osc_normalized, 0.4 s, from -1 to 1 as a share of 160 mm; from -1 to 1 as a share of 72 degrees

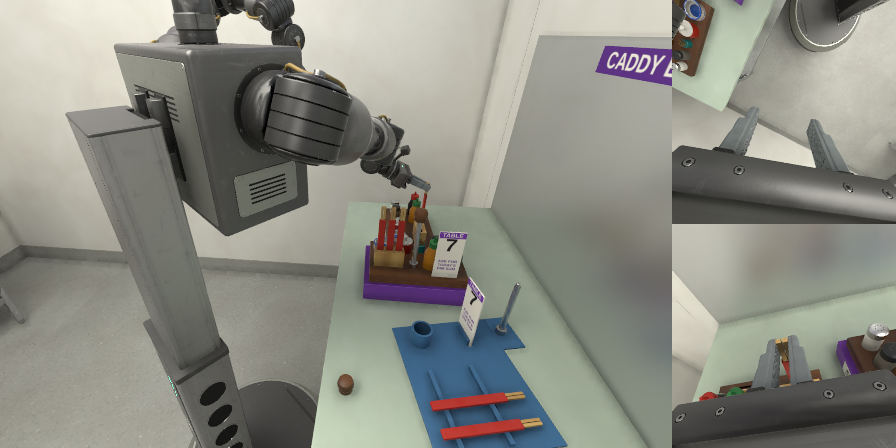R 704 -91 1057, 60 -68 -42, -75 -67 0, 12. L 408 239 1284, 0 0 -100, -86 51 0, 60. Base. Camera -209 -611 1507, 59 62 -51, 73 -69 0

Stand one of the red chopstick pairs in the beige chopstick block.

[-0.004, -0.001, -0.064, 0.000, 0.000, 0.000, 1.00, 0.000, 0.000, 0.000, 0.000, 0.000, 0.000, -0.09, 0.000, 0.000, 0.000]
